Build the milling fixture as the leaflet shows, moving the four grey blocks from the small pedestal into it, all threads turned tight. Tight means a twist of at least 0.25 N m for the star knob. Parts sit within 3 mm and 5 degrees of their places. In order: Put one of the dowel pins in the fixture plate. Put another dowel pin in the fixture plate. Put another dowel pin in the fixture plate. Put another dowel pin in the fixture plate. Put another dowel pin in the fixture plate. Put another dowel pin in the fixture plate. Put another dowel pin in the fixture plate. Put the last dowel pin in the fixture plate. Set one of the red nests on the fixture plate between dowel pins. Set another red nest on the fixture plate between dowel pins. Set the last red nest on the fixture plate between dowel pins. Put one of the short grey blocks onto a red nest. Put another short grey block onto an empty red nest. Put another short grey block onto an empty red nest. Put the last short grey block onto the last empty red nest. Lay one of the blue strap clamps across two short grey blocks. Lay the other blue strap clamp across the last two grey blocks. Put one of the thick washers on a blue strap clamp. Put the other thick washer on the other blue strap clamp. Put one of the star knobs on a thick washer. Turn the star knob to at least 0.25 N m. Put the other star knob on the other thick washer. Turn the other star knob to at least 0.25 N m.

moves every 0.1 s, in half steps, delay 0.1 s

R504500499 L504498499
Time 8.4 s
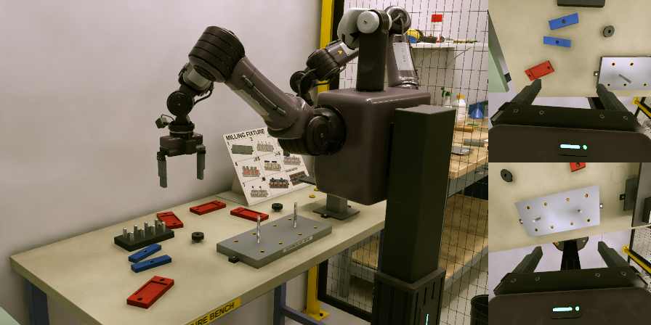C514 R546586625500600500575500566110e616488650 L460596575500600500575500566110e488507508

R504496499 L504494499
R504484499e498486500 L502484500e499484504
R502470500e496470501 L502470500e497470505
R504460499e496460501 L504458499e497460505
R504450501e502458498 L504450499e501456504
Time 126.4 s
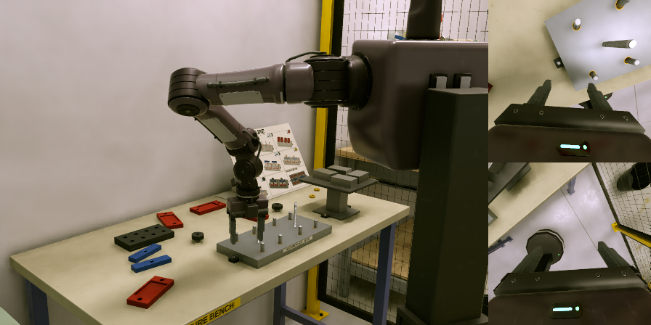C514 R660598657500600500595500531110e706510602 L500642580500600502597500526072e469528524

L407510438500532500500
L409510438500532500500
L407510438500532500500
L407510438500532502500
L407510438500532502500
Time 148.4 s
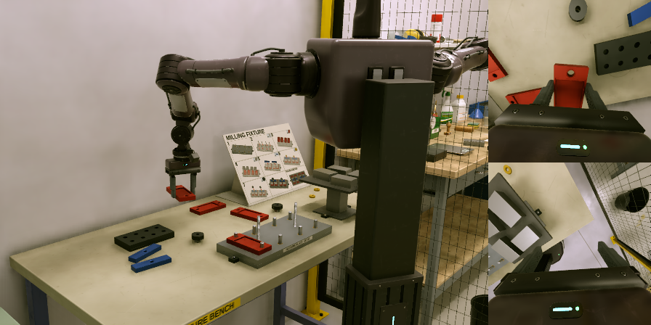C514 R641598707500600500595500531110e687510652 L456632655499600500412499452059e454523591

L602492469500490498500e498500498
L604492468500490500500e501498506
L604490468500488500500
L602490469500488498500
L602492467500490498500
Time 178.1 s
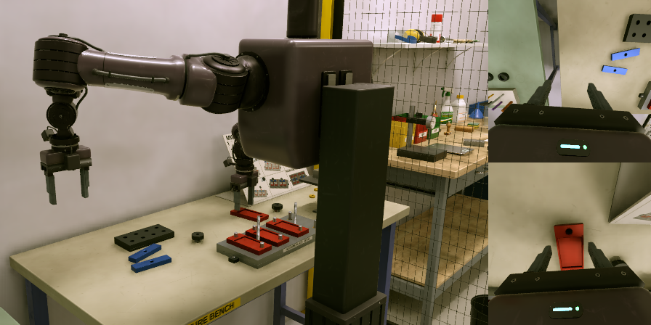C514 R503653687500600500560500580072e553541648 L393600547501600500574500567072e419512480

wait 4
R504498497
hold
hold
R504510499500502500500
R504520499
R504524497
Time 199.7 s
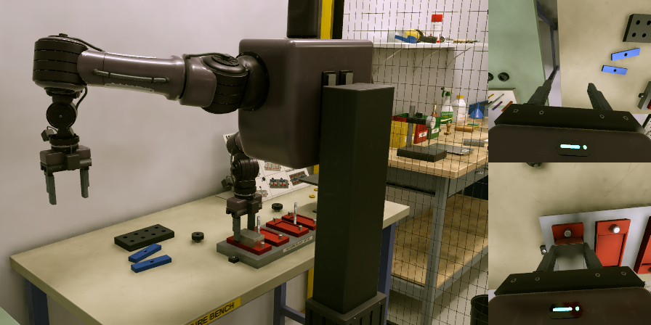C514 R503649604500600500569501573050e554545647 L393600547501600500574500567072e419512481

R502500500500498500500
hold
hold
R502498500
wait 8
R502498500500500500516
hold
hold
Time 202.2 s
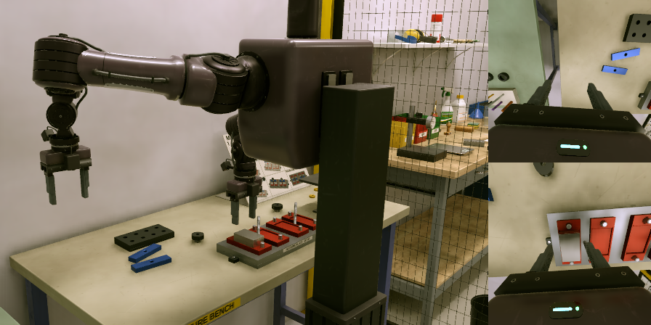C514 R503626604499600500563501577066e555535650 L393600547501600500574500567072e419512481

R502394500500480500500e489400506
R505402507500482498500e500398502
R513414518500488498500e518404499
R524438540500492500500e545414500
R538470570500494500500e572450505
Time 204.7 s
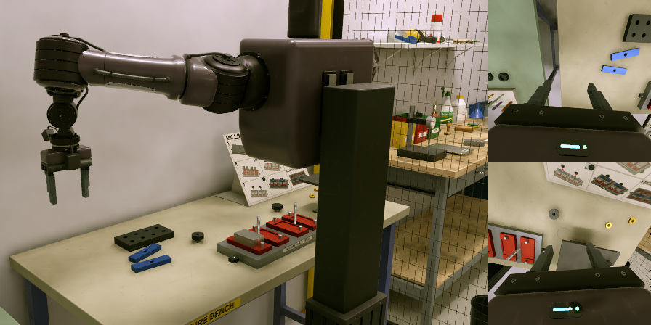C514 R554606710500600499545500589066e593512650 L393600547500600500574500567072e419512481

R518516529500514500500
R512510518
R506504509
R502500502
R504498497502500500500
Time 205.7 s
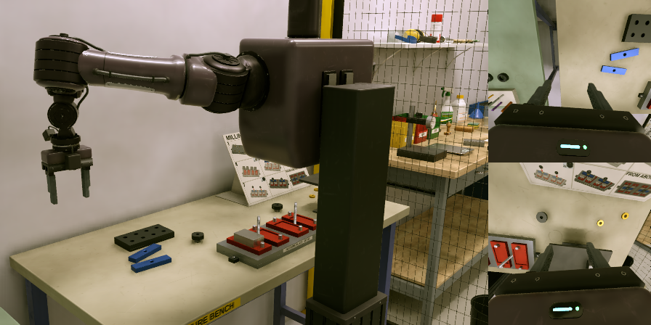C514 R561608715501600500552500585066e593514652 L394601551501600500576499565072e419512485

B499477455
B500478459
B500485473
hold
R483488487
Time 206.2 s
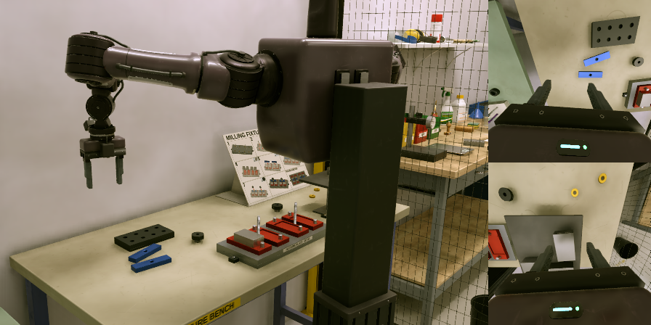C514 R593610719499600499562501578066e615514650 L407599576500600499583501556072e422512506

hold
hold
hold
hold
hold
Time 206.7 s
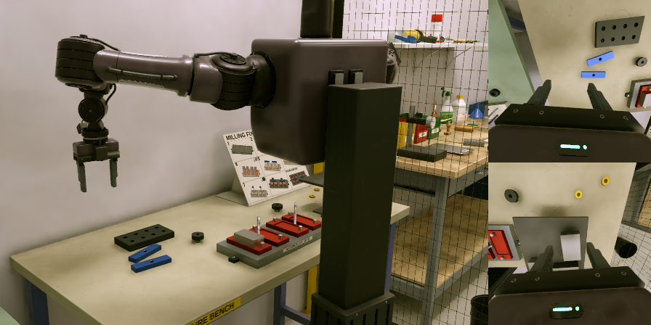C514 R590609718500600500562500579066e613515651 L405600574501600500583500556072e421512505

hold
hold
hold
R494514491
R497532493e491524506
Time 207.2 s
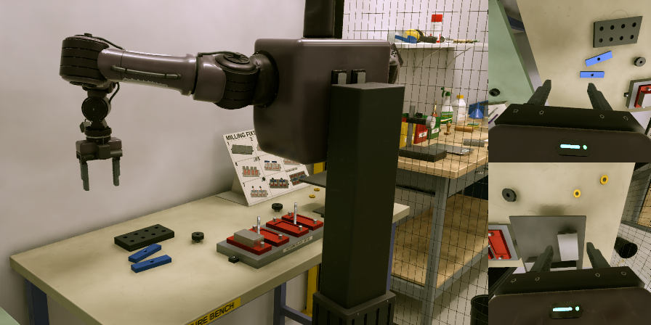C514 R590612717500600500562500579066e613515651 L405600574501600500583500556072e421512505

R499530494e493524505
R501520496
hold
R499500494
hold
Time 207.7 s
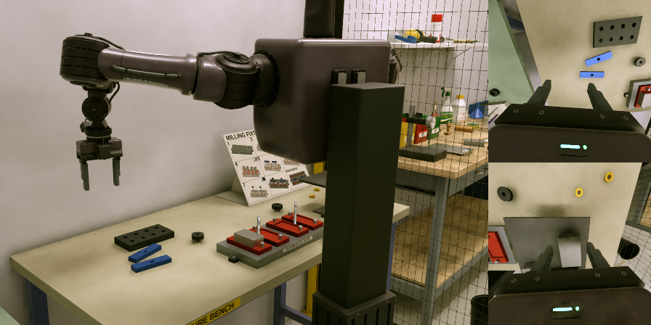C514 R590616717500600500562500578066e613518651 L405600574500600500583500556072e421512505

hold
hold
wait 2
R501498496
hold
hold
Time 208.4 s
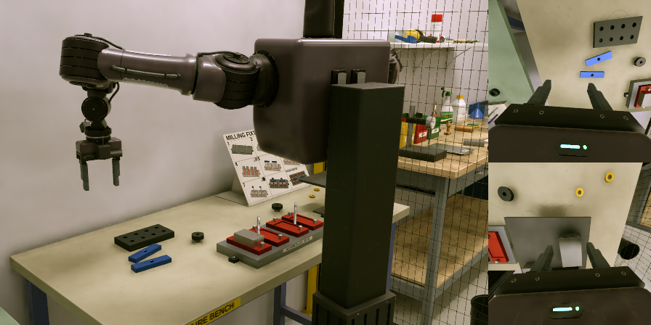C514 R590616716500600500562500578066e614518651 L405600574500600500583500556072e421512505

hold
R504510497
R506522497
R505536495502498502500
R501542496502498502500
R501532496500500500500
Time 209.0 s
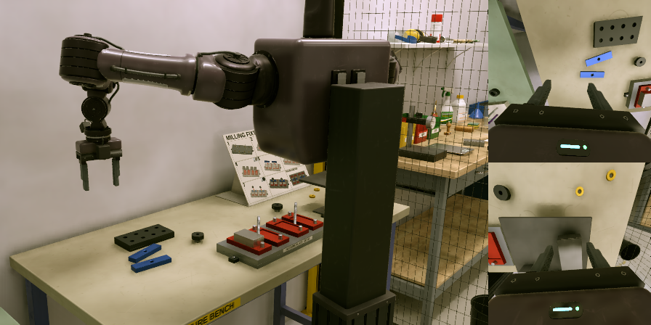C514 R590623716500600500561500579066e613522651 L405600574500600500583500556072e421512505

R500516498
hold
hold
L502498498
hold
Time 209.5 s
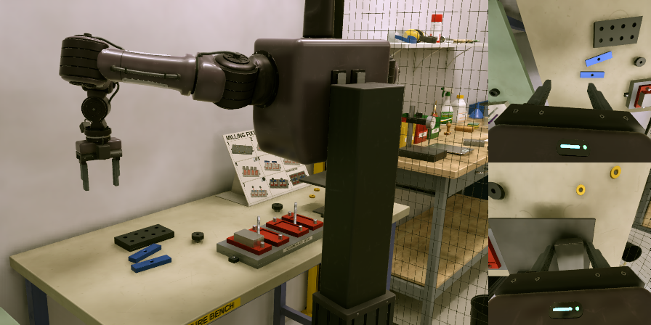C514 R590625716500600500562500579066e612523651 L405600574500600500583500556072e421512505

R501498496500500500460
R502498498500500500460
R500498498500500500460
hold
R501498496500500500460
R501498496500500500490
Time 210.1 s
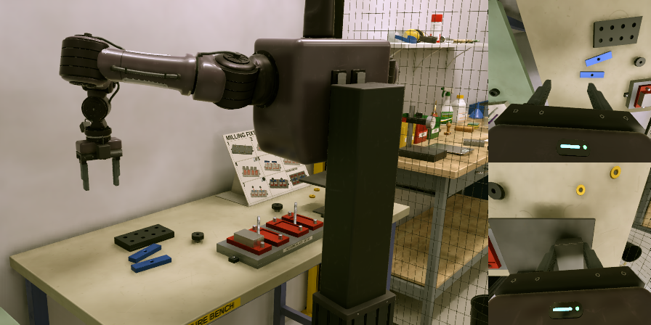C514 R590625716500600500561500579050e612523651 L405600574500600500583500556072e421512505

R501498496502500500490
R501498496500500500490
R501498496500500500500
hold
hold
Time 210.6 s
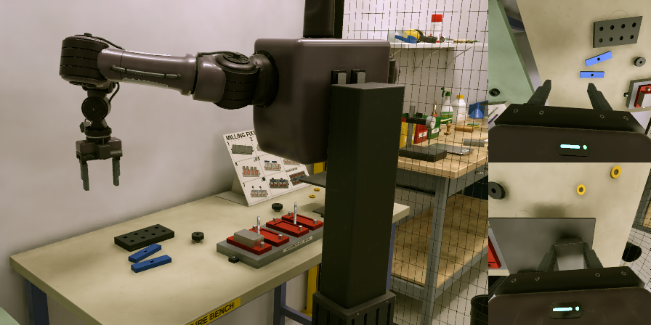C514 R590625716500600500561500579050e612523651 L405600574500600500583500556072e421512505

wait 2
R499482496
R494466489
R482452471500502500500
R468448449
R456458427500504500500
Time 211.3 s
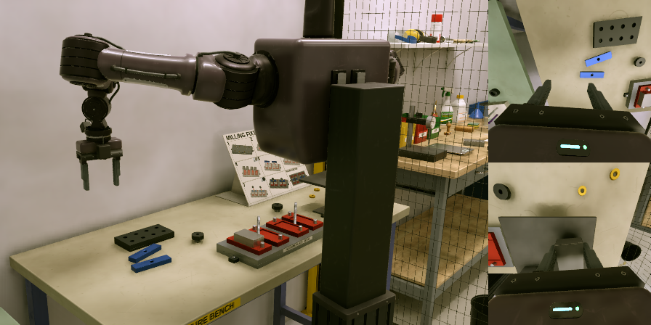C514 R586617711500600501562500578050e619519649 L405600575500600500583500556072e421512505

R445472413e530486484
R440486407498504500500e517494491
R440496407498504500500e509498494
R440508409
R443516413500504500500
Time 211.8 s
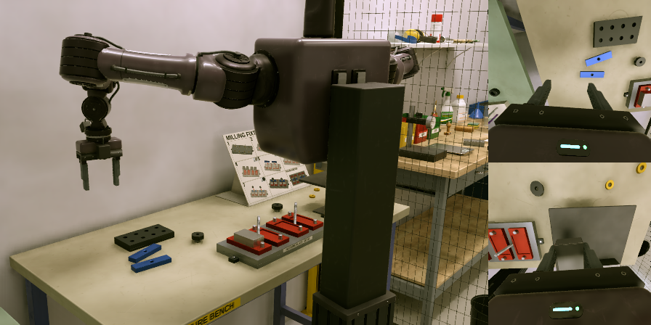C514 R572614689500600501565500576050e626518645 L405600574501600500583500556072e421512505

R448534416
R451550422498502500500
R453560423498502500500
R454562427500504500500e449518524
R457560433
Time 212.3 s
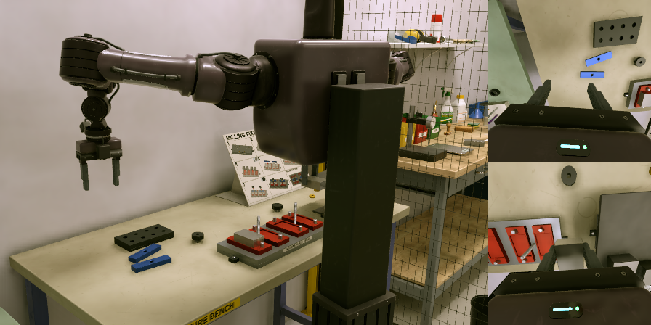C514 R558627668500600501567500574050e619522649 L405600574500600500583500556072e421512505

R462552440498502500500
R473542454498502500500
R482532469
R492522481
R496514489
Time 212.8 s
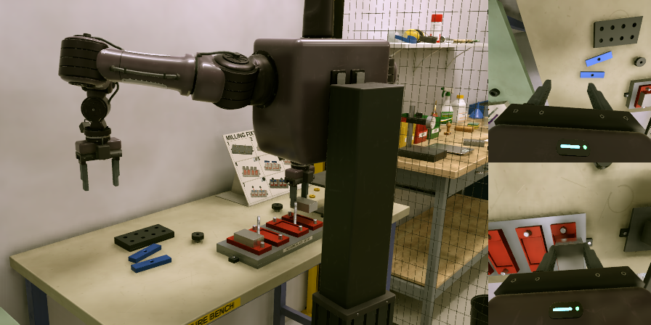C514 R549641655500600500568500573050e610528652 L405600574501600500583500556072e421512505

hold
hold
R502496498
hold
R502498498
R502502498
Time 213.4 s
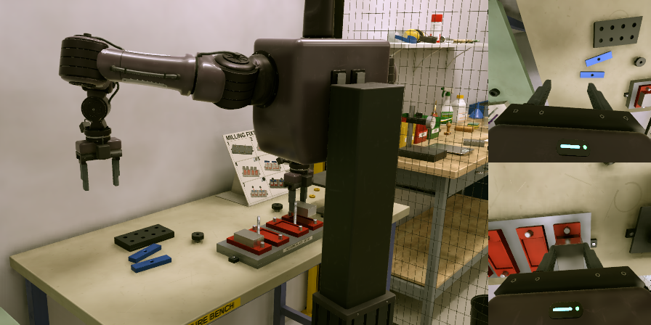C514 R549642654500600500568500573050e610528652 L405600574501600500583500556072e421512505

R502506498
R501508496
R501508496
R503508495
R503508495
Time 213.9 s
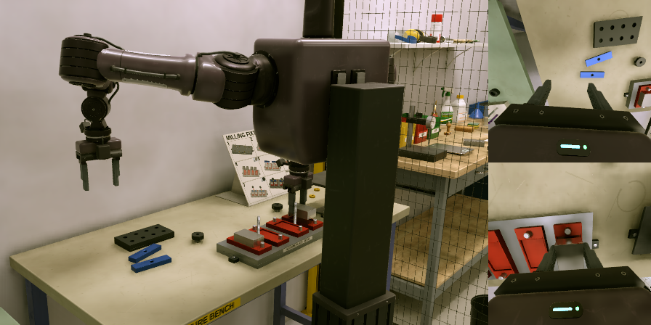C514 R549645654500600500568500573050e609530652 L405600574501600500583500556072e421512505

R503508495
R502506498
R502506498
R502506498
R502506498
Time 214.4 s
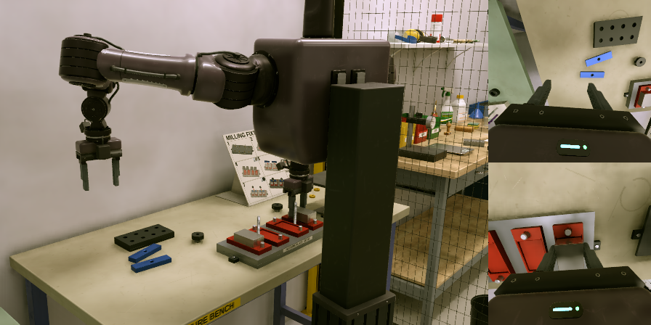C514 R549647653500600500568500573050e608531652 L405600574501600500583500556072e421512505

R502506500
R502504500
R502502498
hold
hold
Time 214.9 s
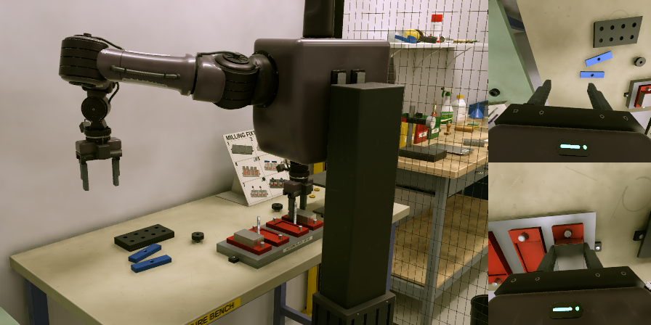C514 R549649654500600500568500573050e607532652 L405600574501600500583500556072e421512505

R502498500
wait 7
R502496498500500500516
R502498498
hold
hold
hold
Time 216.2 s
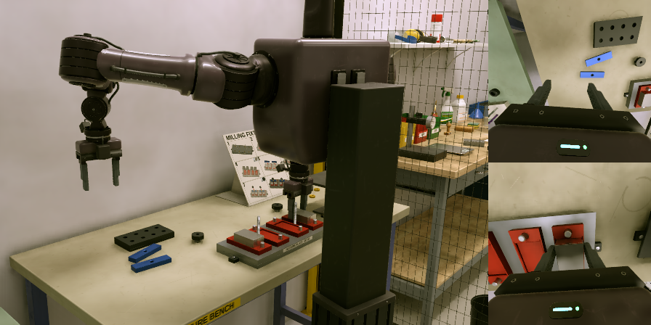C514 R549648654500600500568500573066e607532652 L405600574501600500583500556072e421512505

R502490500
R504476499
R504454497
R502434498
R502416500
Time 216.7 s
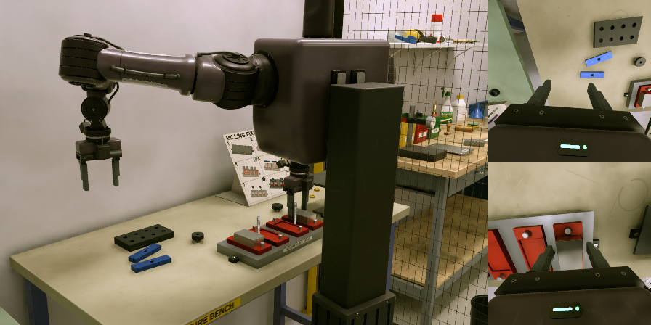C514 R549639653500600500568500573066e611528651 L405600574501600500583500556072e421512505

R502404500e520456496
R502396500
R502396500
R518420511500486498500
R546456528500464498500
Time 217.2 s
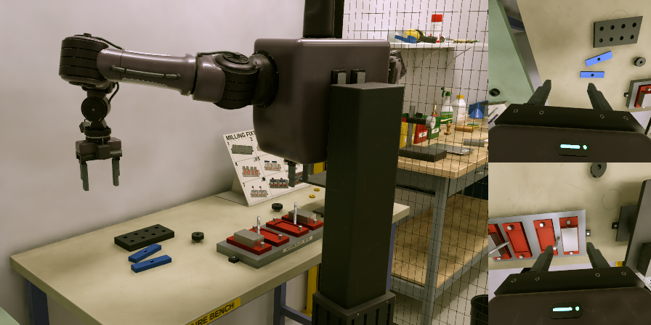C514 R550613655500600501565500576066e619518649 L405600574501600500583500556072e421512505

R565484541498448500500
R574496545498442500500
R574500545500440500500
R572500546502440500500
R572500546502440498500
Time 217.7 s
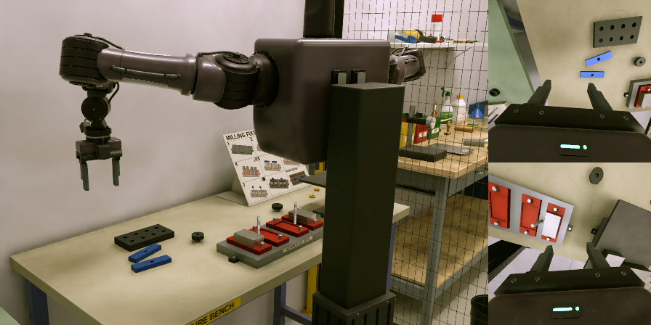C514 R569611667499600500517500598066e633519640 L405600574500600500583500556072e421512505

R572498546502440498500
R569498544500442500500
R569500544500442500500
R572500546502440500500
R572498546502440500500
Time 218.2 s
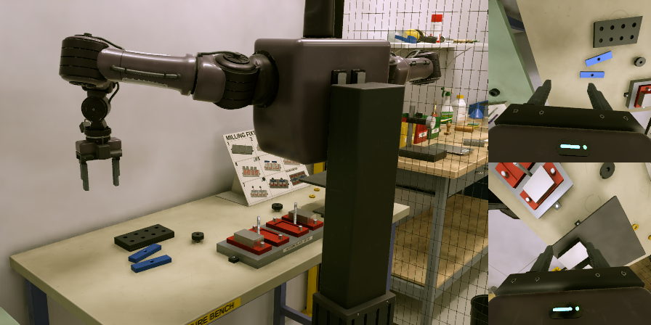C514 R588611680500600500462500593066e641521634 L405600574501600500583500556072e421512505

R567502542500444500500
R558512536500450500500
R548518530502458500500
R539518523502466498500
R527512515502476498500
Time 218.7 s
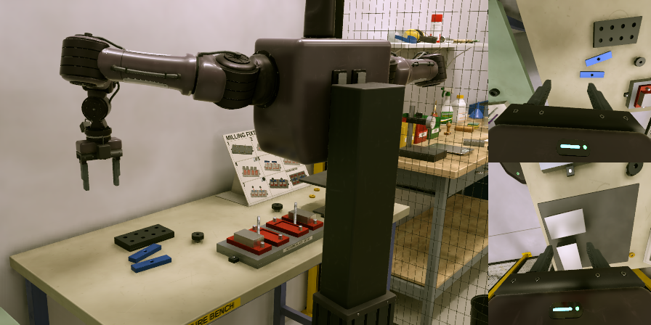C514 R602614689500600500428500570066e642521632 L405600574500600500583500556072e421512505

R516508509500486500500
R509504502500492500500
hold
hold
hold
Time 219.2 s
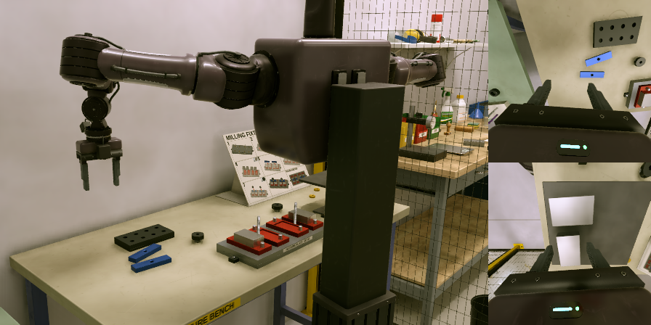C514 R605616691501600500422501562066e642522633 L405600574500600500583500556072e421512505

hold
hold
R497498496
Re495492505
R500498498
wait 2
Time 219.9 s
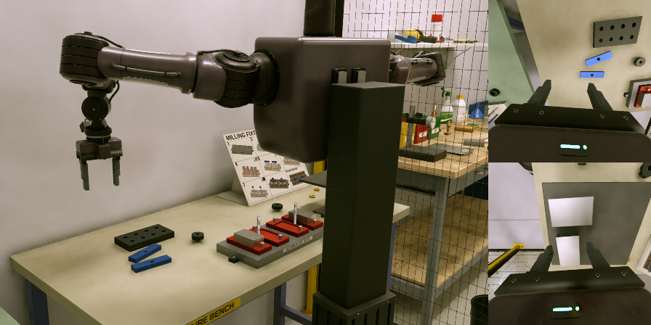C514 R605616691501600500422501562066e641521633 L405600574500600500583500556072e421511505

R501506496
R503516493500502502500
R505528493
R503536495
R500532498
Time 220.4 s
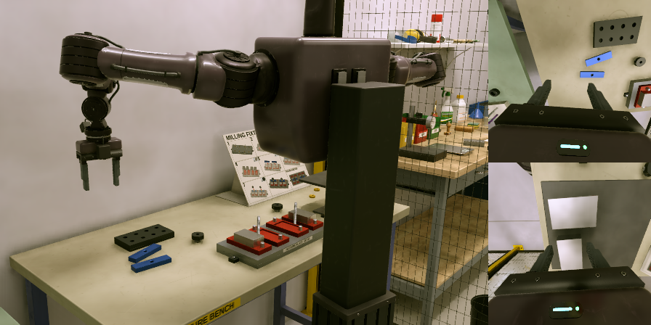C514 R605622691500600499422500563066e641521634 L405600574500600500583500556072e421511505

R500520498
R500510498
hold
R501498496
hold
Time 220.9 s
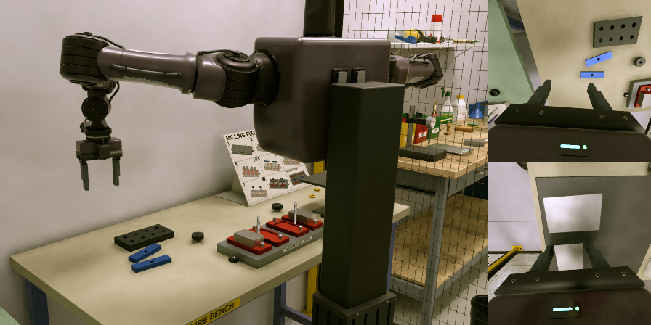C514 R605626691500600500422500563066e640522634 L405600574500600500583500556072e421511505

R500498498500500500460
R500498498500500500460
R500498498500500500460
hold
R502498498500500500460
